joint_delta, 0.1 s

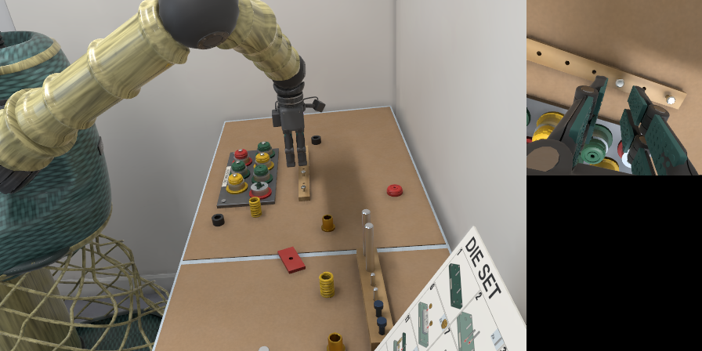R joints 123 26 49 111 -67 -59 79, 676 -56 72, -1 0 -100, -21 -98 0, 28. Torso joints 532. Base. Camera 447 -1187 676, 10 87 -49, 97 -19 -13

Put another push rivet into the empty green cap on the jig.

R483499494467498504463500 B500500500
